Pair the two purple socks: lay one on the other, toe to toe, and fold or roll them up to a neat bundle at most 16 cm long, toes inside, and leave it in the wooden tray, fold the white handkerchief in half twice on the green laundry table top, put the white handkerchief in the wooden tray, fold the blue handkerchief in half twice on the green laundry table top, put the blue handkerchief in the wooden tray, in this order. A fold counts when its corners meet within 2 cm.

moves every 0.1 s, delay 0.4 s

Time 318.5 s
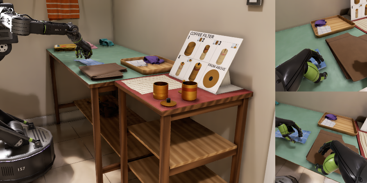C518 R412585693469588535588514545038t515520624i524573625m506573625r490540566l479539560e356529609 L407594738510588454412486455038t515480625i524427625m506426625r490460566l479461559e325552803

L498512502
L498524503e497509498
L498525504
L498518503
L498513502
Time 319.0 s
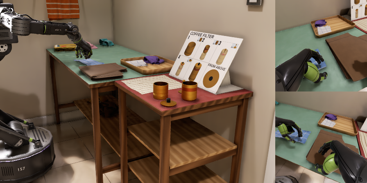C518 R412585693469588535588514545038t515520624i524573625m506573625r490540566l479539560e356529609 L407594738510588454412486455038t515480625i524427625m506426625r490460566l479461559e324553803

L498510500
L498508500
L496507500
L482504500
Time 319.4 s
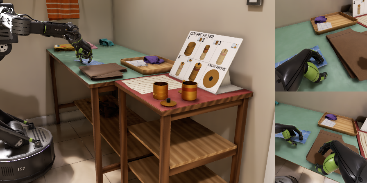C518 R413585693469588535588514545038t515520624i524573625m506573625r490540566l479539560e356529609 L407604739510588454412486455038t515480625i524427625m506426625r490460566l479461559e323557803

L466502500
L458502502e483507521
R496499504 L457502505e482506521
R488501516 L458502509e480506522
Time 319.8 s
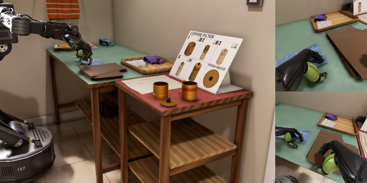C518 R412585693469588535588514545038t515520624i524573625m506573625r490540566l479539560e356529609 L406607739510588454412486455038t515480625i524427625m507427625r490460566l479461559e322558803

R478503530 L459502513m499500501e478505522
R474504537 L460502517e476504523
R473504538 L462503520e474502524
R473505537 L464503523e472500525
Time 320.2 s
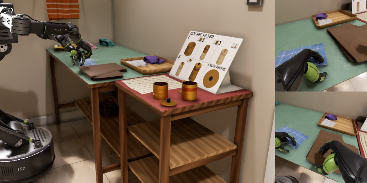C518 R412585694469588535588513545038t515520624i524573625m506573625r490540566l478539560e356529610 L389607740511588454412487455038t515480625i524427625m507427625r490460566l479461559e313562814

R473504537 L466503526m499498501e470497525
R473504537 L471503531e468494525
R474504537 L475503534e467491525
R474505537 L478503536m498497501e466489524
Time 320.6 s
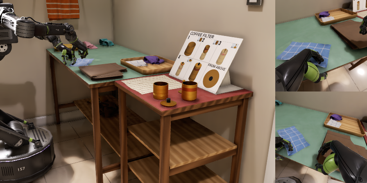C518 R402587708469588535588514545038t515520624i524573625m506573625r490540566l479539560e360533613 L375607747511588454412487455038t515480624i524427625m507427625r490460566l479461559e304563822

R473505537e517518529 L478503538e465487522
R473504537 L479502538e464485520
R474504537 L481502538m499496501e464484518
R474505537 L486503539e468483515
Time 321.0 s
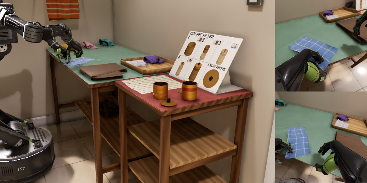C518 R391589724469588535588513545038t515520624i524573625m506573625r490540566l479539560e367540622 L363607759511588454412487455038t515480625i524427625m507428625r490460566l479461559e291560833

R473505537 L491502539m500495501
R474504536 L495502525m500495502
R475504536 L498502510
R474505536 Lm499495502
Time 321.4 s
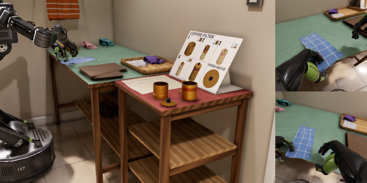C518 R380592740469588535588513545038t515520624i524573625m506573625r490540566l479539560e374549636 L356607774511588454412487455037t515480625i524427625m506428625r490460566l479461559e276554842

R476504533e501513541
R485502521
R494500507 Lm500494502
hold
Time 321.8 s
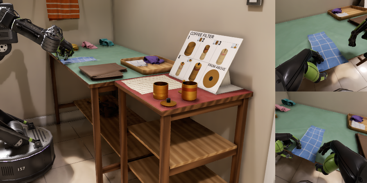C518 R369594757469588535588514545038t515520624i524573625m506573625r490540566l479539560e378558654 L354607785510588453412487455038t515480625i524427625m506428625r490460566l479461559e268549845

Lm500494503
hold
Lm499493503
R501507500
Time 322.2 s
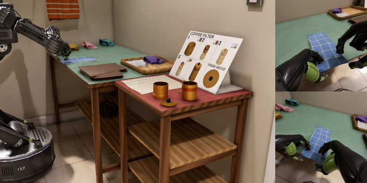C518 R362596767469588535588514545038t515520624i524573625m506573625r490540566l479539560e378562666 L354607785511588453412487455038t515480625i524427625m506427625r490460566l479461559e268549845

R504520500
R504525499
R502519499
R500511500 Lm500492502
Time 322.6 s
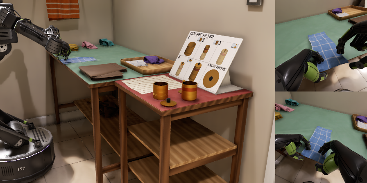C518 R362596766469588535588513545038t515520624i524573625m506573625r490540566l479539560e378562666 L354607785511588454412487455038t515480625i524427625m506427625r490460566l479461559e268549845

R500509500
R498508498502500497500 L496504499502500498500
R495506496505500491500 L493506497506500491500
R492504495507500486500e490511491 L491507495508499487500
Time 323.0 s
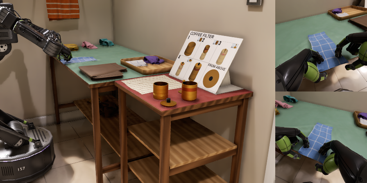C518 R363605766469588535588514545038t515520624i524573625m506573625r490540566l479539560e375566664 L354607785511588454412487455038t515480625i524427625m506427625r490460566l479461559e268549845

R491505495508500485500e489513491 L490507495508499486500
R492505496508500485500e487515490 L491508496507500485500
R493505496508501485500e485516491 L492508496507500485500m499498501
R494505496508501485500e484515491 L493508496508500486500m499500500
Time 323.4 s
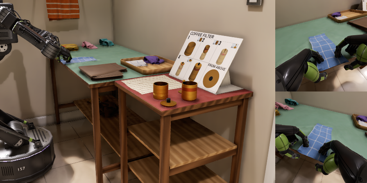C518 R363608766477589539589503546038t515520624i524573625m507574625r490540566l479539560e373569662 L352608785519589459411498454039t515480625i524427625m507425626r490460566l479461559e266551844

R494506496508500485500e484514491 L494508496508500486500m499503499
R494506497508500485500e484514492 L494507496508500485500m499506499
R495505497509501485500e484513493 L494506496507500485500m499507499
R495505497509501485500m499497500 L494506496507500485500m499508499
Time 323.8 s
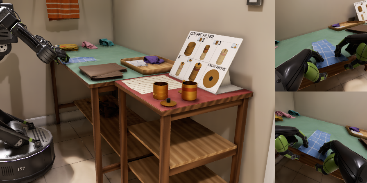C518 R360610765498587550587477544039t515520624i524573625m507575625r490540566l479539560e368574658 L350610784540586469414524455042t515480624i524427625m507419627r490460566l479461559e258558842

R496505497508500484500 L495506497508500485500m499508499
R496506498508500484500m500498500 L496506497508500485500m500508499
R497506498508500485500 L496506497508500485500m500507498
R497504498506500489500 L496505497506500488500m500507498
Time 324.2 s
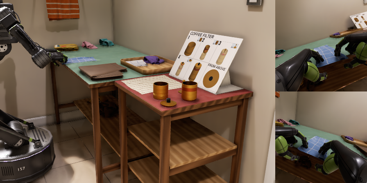C518 R359612764517578560578452540039t515520624i524573625m506574625r490540566l479539560e361580655 L348612783559578479422548459041t515480625i524427625m506421626r490460566l479461559e251565837

R498502499503500494500 L498503498
hold
L500501499500500500500
hold
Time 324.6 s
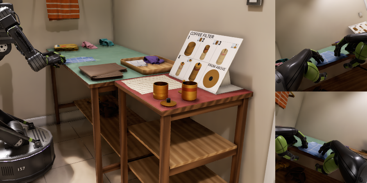C518 R358614763534564569564431533039t515520624i524573625m506574626r490540566l479539560e354585653 L347614782576564489437570467039t515480625i524427625m506426625r490460566l479461559e247572832

Lm500505499
Rt500502500m500498499 Lt500497500i500501500m500503500
R501499500t500508499i499497500m500495499r500500499l500500499 L500500499t500492499i499504500m500504499r500500498l500500499
R501498500t500504500i500496500m500495500r500500501l501500500 L501500499r500500497l500500497
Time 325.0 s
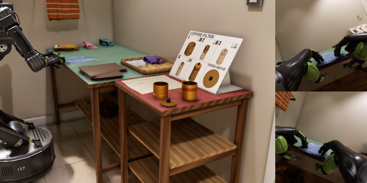C518 R358614764536563569562429533038t515520624i524573625m506574626r490540566l479539560e353586653 L347614782577563489438571468038t515480625i524427625m506426625r490460566l479461559e247573831

R502498500r500500501 L502499500t500494499i500504500m500505499r500500497
R502498500t500502501i500497501m500495500 L502498500t500496499i500503499m500505499r500500497l500500498
R502498500i500497501 L502498500m500505499r500499498l500499498
R502497500t500504500i500496500m500494500 L502498500t500498500i500502500m500505500
R502497501i500498499m500497499r500500499e504498502 L502497501m500504500r500499499
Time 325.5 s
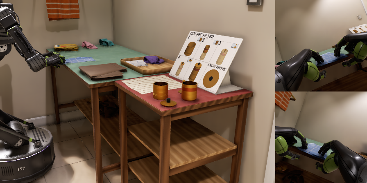C518 R358613764535563569562429533030t515525624i524570625m506571626r490540566l479539559e354586653 L347614782577563489438571468028t515472624i523431625m506427625r490460563l479461557e247573831

R502498501t500507498i499496499m500495498r500500498l500500499e504498502 L502497501t500498500
R502498500t500501500i500499500m500498500r500500499l499500500e502499501 L502497501t500497499i500502499m500504499
R501497500t500504499i500498500m500497500r500500499l500500499e501499500 Lt500496499i500503499m500504499r500499499l500500499
R501497500t500501501i500497501m500497501r500500501l500500501 L501497500t499500502i500503501m500503501r500501505l500501505
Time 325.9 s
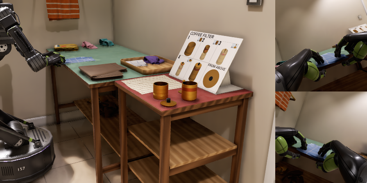C518 R359612764535563569562429533022t515528624i524566625m507566626r490540566l479539560e355585653 L348613783577563489437571467022t515469623i523434625m506432625r490459561l478460555e247572832

R500496500t500502500i500496500m500495500 L501497500i500501501m500503501
R500496499t500502501i500495500 L500496499t500500501i500503501m500503501
R500495499t500503501i500494500m500494500 L499495499t500495500i500505500m500505500
R499495499t500504500m500495500 L499495499t500494500i500505500m500505500
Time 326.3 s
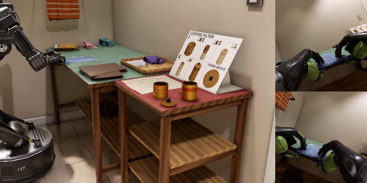C518 R359612764535563569563429533015t515533624i524563625m507562625r490540565l479539559e355584654 L348612783577563489437571467016t515467623i523436625m506436624r490459562l478460556e247572832

R499495499t500505500i500494500m500495500 L499495499i500506500m500505500
R499495499t499506500i500494500m500494500 L499495499t500495500i500505500m500505500
R499495499i500494500m500495500 L499495499t500495500i500506500m500505500
R499495499t500506500i500493499m500494500 L499495499t500495500i500506500m500505500
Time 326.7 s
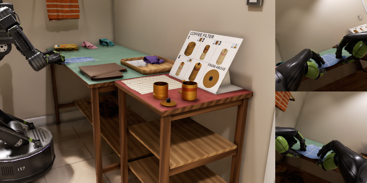C518 R359610764535563569563429533006t516535625i524557626m507556626r490540566l479539560e356584653 L348610783577563489437571467008t515464625i523441626m506441625r490460566l478461560e247571832

R501493499t500508499 L500492500t500493500i500507499m500506500
R502489500t500507498i499496499m499496498 L502489501i500507498m500507499e503494505
R502490500t501514495i498494498m499493496r500500498l500500498 L502490500t500493497i499506498m499504498
R501495500t502520492i497490496m498489494r500500497 L501494499t501484495i497509497m499509496r500500499l501500498
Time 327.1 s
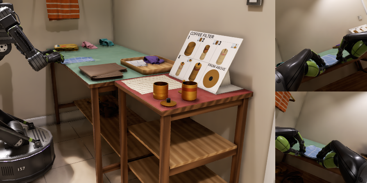C518 R359608764535563569563429533000t515538626i524551626m507551627r490540566l479539560e356584653 L348609783577563489437571468000t515460625i524446626m507446626r490460566l478461560e247571833

Rt502523491i496490496m498488494r500500497l501500497 Lt502477492i496512495m498512494r500500497
Rr500500497 L500499500t502475491i496512495m499512494l501500497
Rr500500497l501501497 Lt502475491r500500497
Rr500500497 Lm499513493r500500497l500500498
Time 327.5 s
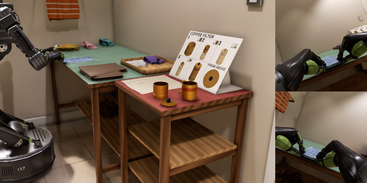C518 R359605764535563569563429533000t515538626i525549625m507551627r490540565l479539559e356583653 L348605783577563489437571467000t515461626i525449626m507448627r490460566l478461560e247569834

Rr500500497l500500498 Lt502475491r500500497l500500498
Rr500500497l500500498 Lr500500497l500500498
Rl500500498 Lr500500497l500499498
Rr500501498l500501498 Ll500499498
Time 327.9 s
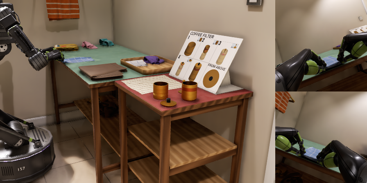C518 R359605764535563569563429533000t513539625i523549625m504549626r490540561l479540555e357583653 L349605783577563489437571467000t515460626i527450626m508448627r490460562l479460556e247569834

R502498500500500501500 L501498500499500501500r500499498l500499498
R508489503497500506500l500501499 L507490504497500506500l500499498
R514480507494500511500r499501499l500501499 L514480507495500511500l500499498
R517477509493500513500e522483511 L519476509493500513500r499499499
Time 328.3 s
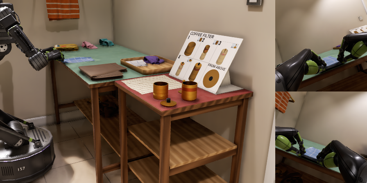C518 R359605764535563569563429533000t513539625i523549625m504549626r491540558l479540553e356583653 L349605783577563489437571467000t515459626i527450626m507448627r491460559l479460554e247569834

R519477510493500514500r499501499e525480513 L520476509493500514500
R522476511493499514500r500502499e526477514 L523476511493500515500r499498499
R525477513492499514500 L525477513492500515500
R527481513492500515500 L527480514492500515500
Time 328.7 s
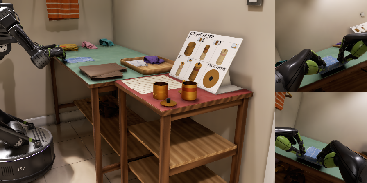C518 R363600767528570565570439536000t513539625i523549625m504549626r490541557l478542551e360581654 L352600785570570485430562464000t515459626i527450626m507448627r491459557l478458551e249566836

R528486514492500515500 L528485514492500515500e530474509
R530490515492500515500 L530489514492500515500
R529492514493500514500 L528492514493500514500
R517495508496500509500 L517495509495500509500
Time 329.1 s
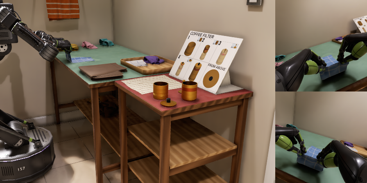C518 R375590773509582556582462542000t513539625i523549625m504549626r490543556l478542551e373569662 L364590791551582475418538457000t515459626i527450626m507448627r490458556l478458551e262555843

R505497502
Re502496500 L498498499
hold
hold
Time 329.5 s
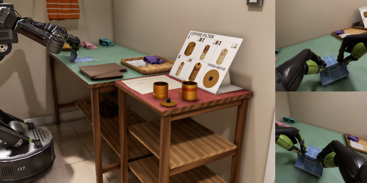C518 R385587778494587548588481544000t513539625i523549625m504549626r490543556l478542551e378562668 L375587796536587467413519455000t515459626i527450626m507448627r490457556l478458551e272547845

L500500499
hold
R499500498 L500500499
L500500498
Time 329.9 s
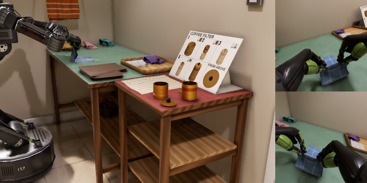C518 R385586778493588548588483545000t513539625i523549625m504549626r490543556l478542551e379559669 L375587796535588467413517455000t515459626i527450626m507448627r490457556l478458551e273546845

R500499498
hold
hold
hold
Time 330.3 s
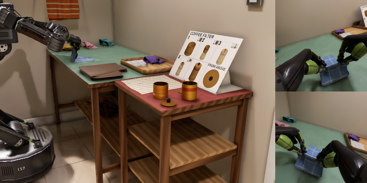C518 R385587778493588548588483545000t513539625i523549625m504549626r490543556l478542551e379560669 L375588796535588467413517455000t515459626i527450626m507448627r490457556l478458551e273546845

hold
R511504506496499506500 L512503507497500507500
R523509512493499513500 L525508514494500513500
R529511515492500515500 L532511517492500515500
R529513515492500515500 L530512517492500514500e533488492
R525514513494500513500 L526513514493500512500
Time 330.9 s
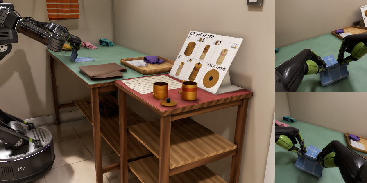C518 R386587778493588548588483545000t513539625i523549625m504549626r490543556l478542551e379560668 L375588796535588467413517455000t515459626i527450626m507448627r490457556l478458551e273546845

R522515511495500510500 L522514512495500511500
R521516510495500509500 L520516511496500510500
R520515509496500508500 L518515510496500508500
R516514507497500506500 L515514507497500505500
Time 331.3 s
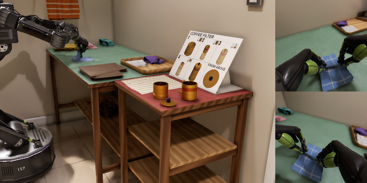C518 R398593785472589537588509546000t513539625i523549625m504549626r490543556l478542551e382554680 L388594803514589456412491454000t515459626i527450626m507448627r490457556l478458551e289541841

R512512505498501504500 L511512505498500504500
R510511504498501503500 L509511505499500503500
R508511503498500502500 L508510504499499503500
R504506502499500501500 L504506502
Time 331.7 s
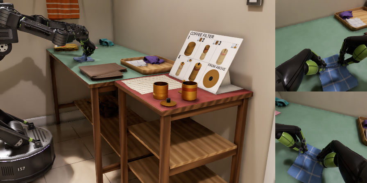C518 R405599789461587531586523545000t513539625i523549625m504549626r490543556l478542551e381553688 L396600807503587450413477456000t515458626i527450626m507448627r490457556l478458551e298543836

hold
R500499499
R500499498
hold
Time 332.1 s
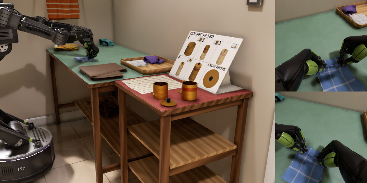C518 R410605791456585528585529544000t513539625i523549625m504549626r490543556l478542551e379554695 L400606809498585448415471456000t515458626i527450626m507448627r490457556l478458551e304545831

hold
R502497500 L502497502
R505496502 L504495505
R506498503499500502500 L505498505499500502500
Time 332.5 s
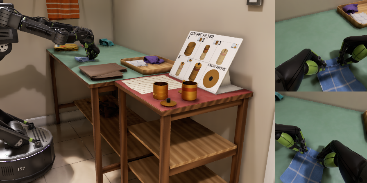C518 R410606791456585528585529544000t513539625i523549625m504549626r490543556l478542551e379554696 L401606809498585448415471456000t515458626i527450626m507448627r490457556l478458551e305545831

R506502502499500503500 L504502504499500503500
R503502501499500502500 L502502503499500502500
R500500499
hold
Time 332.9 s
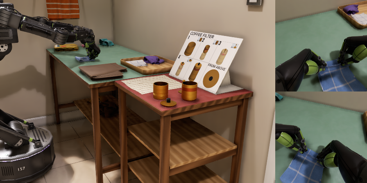C518 R412605792455585528585530543000t513539625i523549625m504549626r490543556l478542551e378552699 L402606811497585447415470456000t515458626i527450626m507448627r490457556l478458551e307545829

hold
hold
hold
Ri498490496
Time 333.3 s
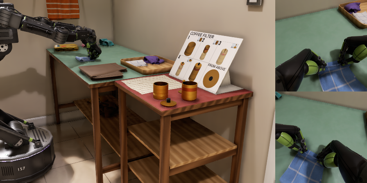C518 R413606793453584527584533543000t513539625i523549625m504549626r490543556l478542551e377552701 L403607812496584446416468456000t515458626i527450626m507448627r490457556l478458551e308545828

R500499498t503514495i499495498m502495496r500499502l500499501 Lt502485495i496506498m499508495r500500502l500501501
Rt502501498i500506500m502505498r500498506l500499503 Lt501500498i497496500m500497497r500501503l500501503
Rt501492499i501513501m502514499r500499506l501498507 Lt500510498i498490499m500490498r500502508l501503506
Rt500490499i500514500m501513499r500499507l501499504 L499498499t500511498i499487500m499490499r500501505l501502507
Rt500491500i500510499r500499505 Lt500510499i499490498m499492500
Rt500496500i500503499m500502500l500500502 Lt500504500m500497500r500500502
Li500499500
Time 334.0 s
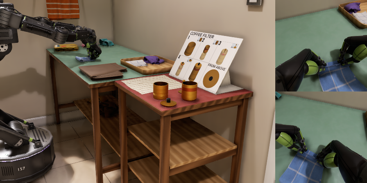C518 R413606793454584527584532543000t515540625i524551626m506551626r490542558l478541552e377552701 L403607812496584446416468456000t515459626i525448626m507446626r490458558l478459552e308545828

R499497499t500496500i500503500m500504500 L500497499t500504500i500496500m500496500r500500502
R502490501l500500501 L502490500t500504500
R505482501 L504482501i500497500r500501501
R505478498500499499500 L504479501501500500500
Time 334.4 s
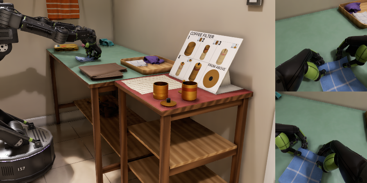C518 R413606793454584527584532543019t515530624i524564625m506564625r490540565l479540557e377552701 L403606812496584446416468456018t515470624i523437625m506436625r490459564l479461559e308545828

R504478491499497498500t500494500i500507500m500506500 L501479500502500500500t500507500i500494500m500494500
R502478477498494495500e512491477 L494479496505499499500i500494500e495486509
R499478464498491493500e515492461 L487481493508498499500e488484514
R497480456497490492500 L483482490510498499500
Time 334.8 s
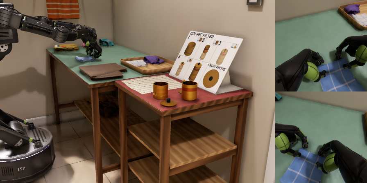C518 R415601793454584527584532543026t515526624i524567625m506568625r490540566l478540559e378549702 L405602813496584446416468456026t515473624i524433625m506432625r490460566l479461559e309543828

R497480454497489491500 L482484488510497499500
R496484455496487490500 L483489486510495500500
R495488459495485490500 L486495483511494502500
R494493464495485490500 L489499480512492504500
